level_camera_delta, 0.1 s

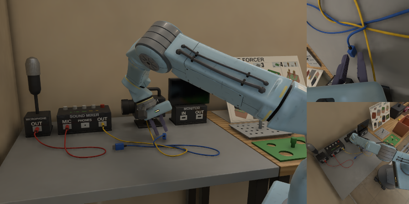R 17 337 937, 40 91 -14, -92 39 -7, 22. Camera 372, 0 24 97, 100 0 0

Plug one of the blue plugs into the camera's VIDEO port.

R498509499498496494500
